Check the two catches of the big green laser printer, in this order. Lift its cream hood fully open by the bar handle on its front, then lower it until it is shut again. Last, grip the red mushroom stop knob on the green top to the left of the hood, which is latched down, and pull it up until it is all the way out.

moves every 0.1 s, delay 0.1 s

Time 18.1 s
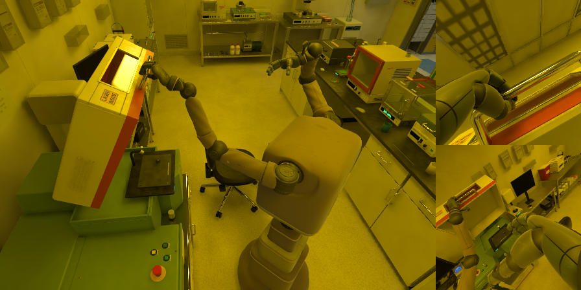C541 R574626529447542427428523566083t517489604i526592607m507592607e636660589 L426613493403521515521598503000t517464603i526458605m507458605e504690455

L546531503
L547535503
L547537503i500519487m500509495e509549502
L545538504
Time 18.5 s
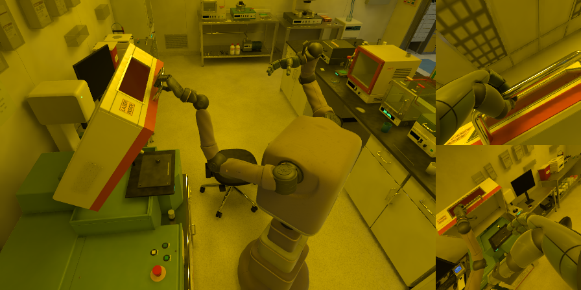C541 R574626529447542427428523566083t517489604i526592607m507592607e636660589 L440630494403520515521598503000t517463603i526458605m507458605e506711455

L543539504t504475487i500518488
L542541504
L541542504e512541484
L539543504e512538481
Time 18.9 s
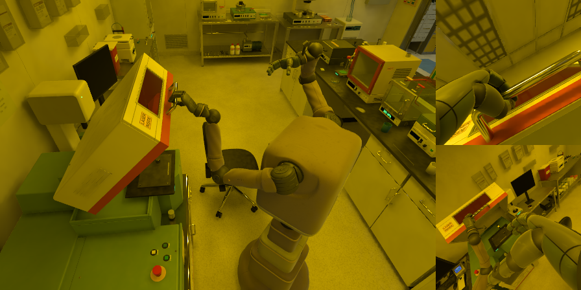C541 R574626529447542427428523566083t517489604i526592607m507592607e636660589 L451647495403520515521598503000t517463603i526457605m507457605e510726453

L537544504e517539484
L535546504e523540486
L533546504e526539485
L531547504
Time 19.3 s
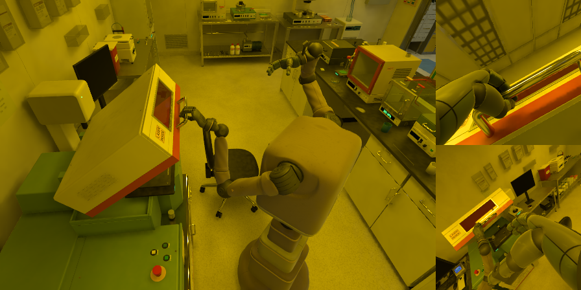C541 R574626529447542427428523566083t517489604i526592607m507592607e636661589 L461668496403520515521598503000t517463603i526457605m507457605e517742445

L530549504e534537485
L527550504e537535484
L525550504e534530481
L523552504e530525478
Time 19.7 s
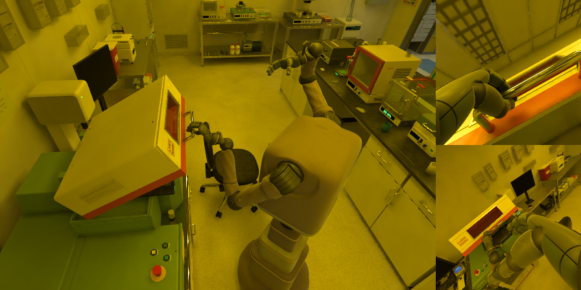C541 R574626529447542427428523566083t517489604i526592607m507592607e636661589 L468693497403520515520598504000t517463603i526456606m507456606e533760436

L521553504
L518554504
L516554504
L514555504
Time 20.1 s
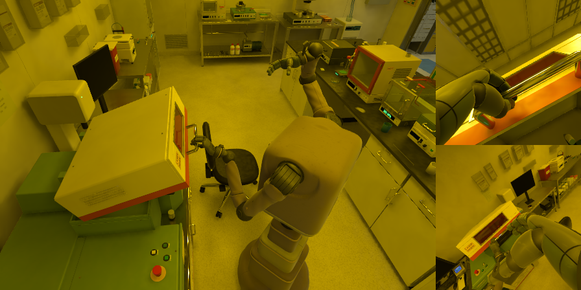C541 R574626529447542427428523566083t517489604i526592607m507592607e636661589 L471713497403519515520598504000t517462603i526455606m507456606e541766429

L511556504
L509557503e509504485
L507556503e505502488
L505554503e504501494
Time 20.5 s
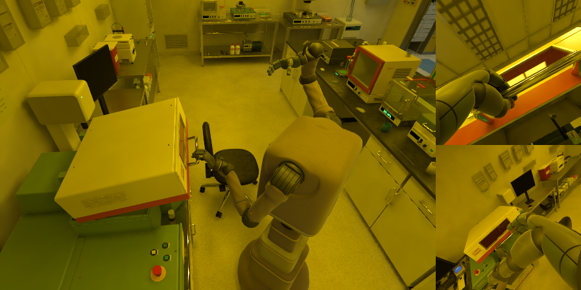C541 R575625529447542427428522566083t517489604i526592607m507592607e636661589 L471736497403519515520598504000t517461603i526455606m507455606e546768422

L504550503e503501498
L504543503
L504535503i500521487m500512494
L505527503
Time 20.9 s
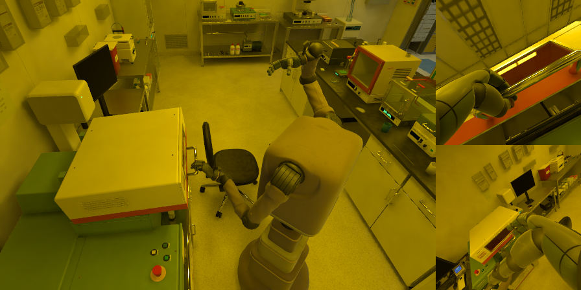C541 R575626529447542427428523566083t517489604i526592607m507592607e636661589 L468756497403519515519598504000t517461602i526455606m507455606e546768421

L507520503
L508516503
L508514503
L508513503
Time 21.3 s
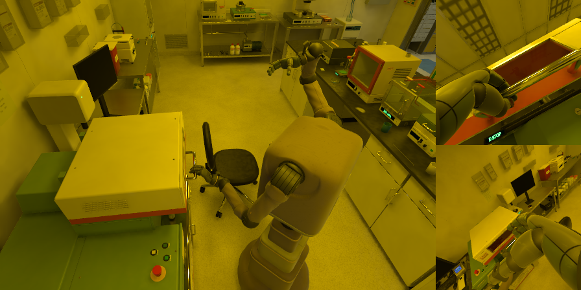C541 R575625529447542427428522566083t517489604i526592607m507592607e636661589 L466765497403519515520598504000t517460602i526456606m507456606e545768423

L508512503
L508512503
L508511503
L509509503i500521486
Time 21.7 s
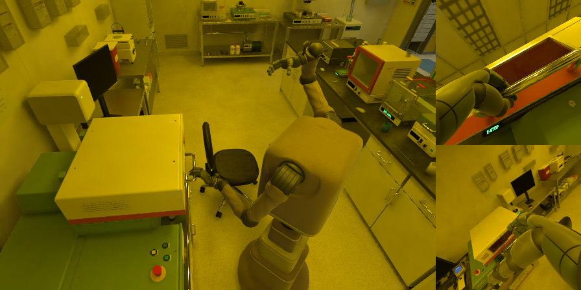C541 R575625529447542427428522566083t517489604i526592607m507592607e636661589 L465768496403519515519598504000t517460602i526455606m507456606e545768424

hold
hold
L505509504t503484491i500517490m500510495
L503508504t501494497i500506497m500503498
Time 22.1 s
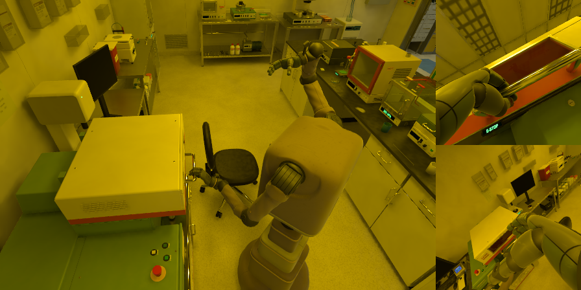C541 R575625529447542427428522566083t517489604i526592607m507592607e635661589 L465769497403519515520598505000t517459602i526455606m507455606e545768424

L504506503t500501500i500499500m500499500
Lt500504500i500497500m500497500
L505504502499501500500t500505500i500496499m500496499
Lt500520503i500483499m500489500
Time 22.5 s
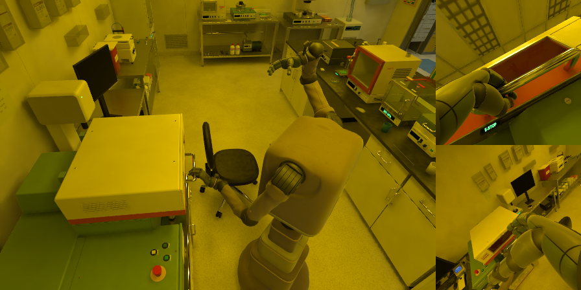C541 R575625529447542427428522566083t517489604i526592607m507592607e635661589 L464770497403519516520598504000t517460602i526451607m507451607e545768425

Lt500532504i500472498m500479500
L505500500t500539503i500460496m500473501
L509498497500499500500i500466496m500478500
L515497495502497499500t500517499i500483498m500486499
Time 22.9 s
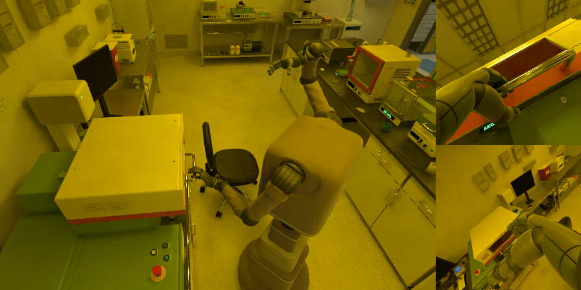C541 R575625530447542427428522566083t517489604i526592607m507592607e635661589 L466771498403520516521598503044t517488606i526428607m507428607e545768425

L524494491503495497500t500507499i500495500m500496500e516506494
L532491486504494496500i500500501e522507490
L537487478506491494500t500502500i500501501e528508488
L537484471509489492500e524506485
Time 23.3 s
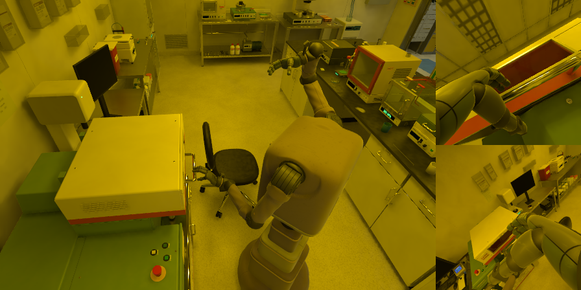C541 R575625530447542427428522565083t517489604i526592607m507592607e635661589 L475769494403523511524597508076t517505606i526413606m507413606e552770421

L531484465510488490500e521504484
L521485461510487490500
L512488458510487490500
L505490457510488490500e513500487
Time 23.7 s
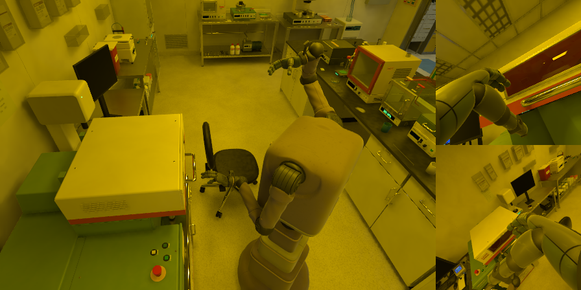C541 R575625530447542427428522565083t517489604i526592607m507592607e635661589 L488763479407536498534590527076t517506606i526414607m507414607e563773414

L500493455510488490500e506499486
L496496454511488490500e507499487
L494499453511488491500e509499489
L492500452511488491500e508498489
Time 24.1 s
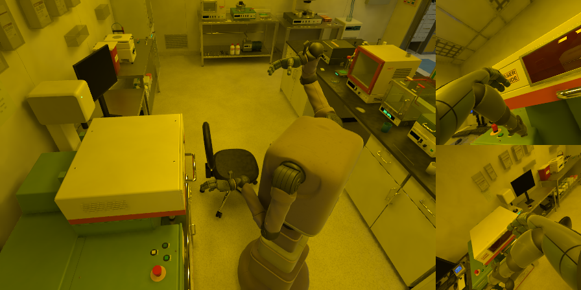C541 R575625530447542427428522566083t517489604i526592607m507592607e635661589 L489760457416553488542576550076t517506606i526414607m507414607e569772407

L490501450512488492500e506498488
L490502449513488492500e504497488
L489503448513488493500
L488503447513487494500
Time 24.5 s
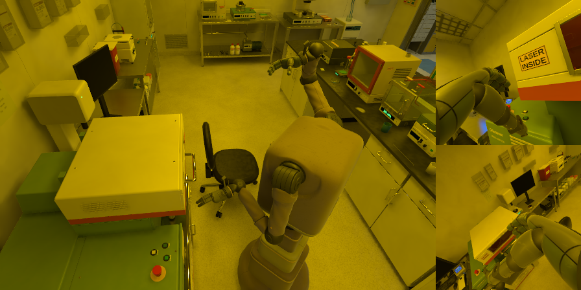C541 R575625530447542427428522566083t517489604i526592607m507592607e635661589 L484762436426566485540560570076t517506606i526414607m507414607e572771401

L487504446513487495500
L486504447513488496500
L484505447513488497500
L482506448513487497500
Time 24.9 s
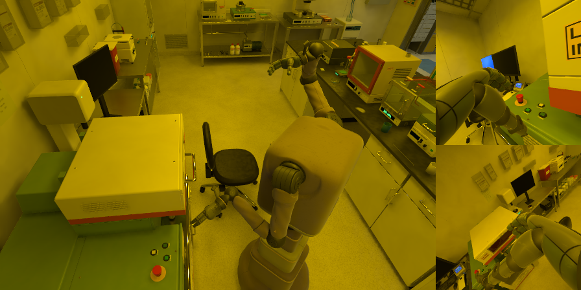C541 R575625530447542427428522566083t517489604i526592607m507592607e635661589 L478765412434574486529541586076t517506606i526414607m507414607e572770397

L479508450512487497500
L475510452512487497500
L470510456512487496500
L466511459512487496500
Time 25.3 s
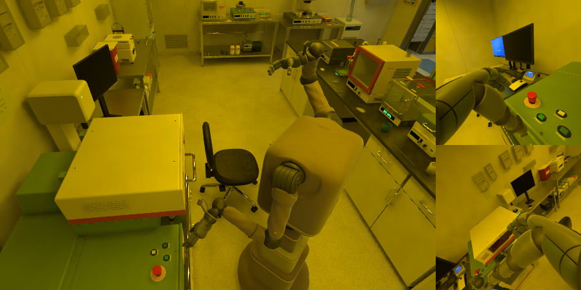C541 R575625530447542427428522566083t517489604i526592607m507592607e635661589 L470769393440579488514525596076t517506606i526414607m507414607e566769397

L465511465511489495500e459495516
L467510471510490495500e458495528
L472508478508492495500e461492528
L478506484506495496500e467489520
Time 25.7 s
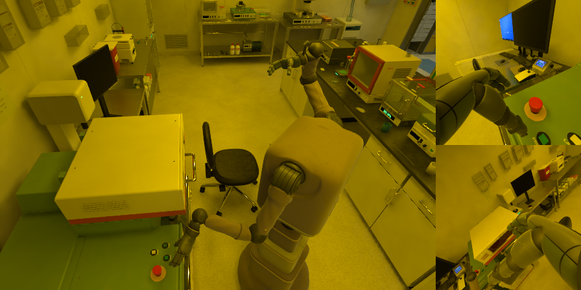C541 R575625529447542427428522566083t517489604i526592607m507592607e635661589 L454774378448585493498507600076t517506606i526414607m507414607e548767404

L484504488504497497500e476490513
L490502492502498498500e483493508
L496500496501498499500e490496504
hold
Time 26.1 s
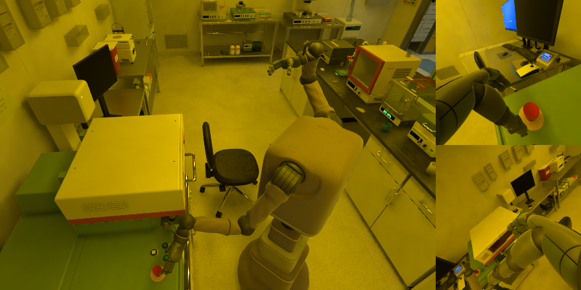C541 R575625529447542427428522566083t517489604i526592607m507592607e635661589 L446777373453588496492500600076t517506606i526414607m507414607e537763410

hold
hold
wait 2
L501499501
hold
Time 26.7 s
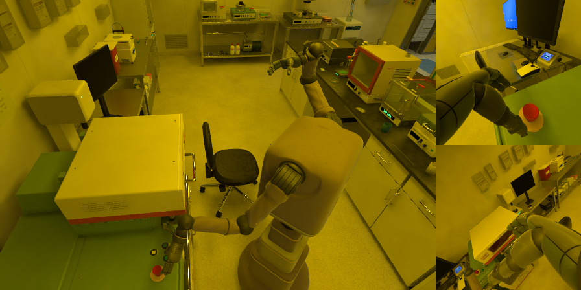C541 R575625529447542427428522566083t517489604i526592607m507592607e635661589 L446777373453588496491500600076t517506606i526414607m507414607e536763411

hold
hold
L499504500t500496500i500505500m500505500
L495512500
L490520499500501500500
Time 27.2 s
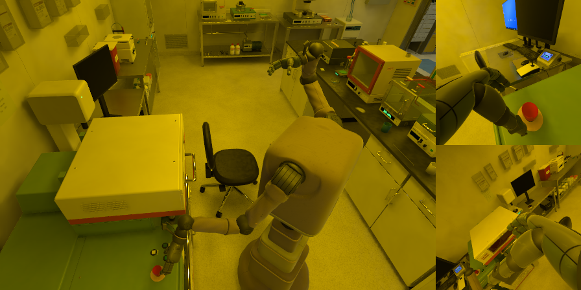C541 R575625529447542427428522566083t517489604i526592607m507592607e635661589 L445779373453588496492500600072t517504606i526416607m507416607e536763411

L487526499t500497500i500505500m500505500
L487528499t500496500i500505500m500505500
L487526499i500505500m500505500
L489522499t500497500i500505500m500505500
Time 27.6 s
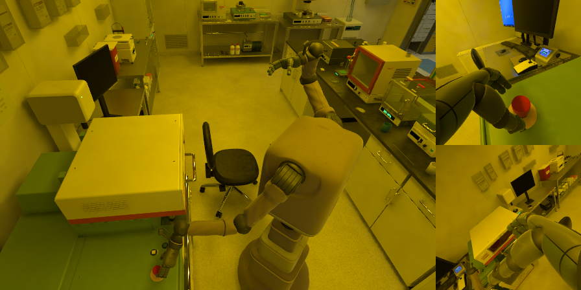C541 R575625529447542427428522566083t517489604i526592607m507592607e635661589 L439793372453588496492500600061t517499606i526422607m507422607e532760411

L492517499t500497500i500505500m500505500
L495512500t500497500i500505500m500505500
L496507500t500497500i500505500m500505500
L499503499t500497500i500505500m500505500
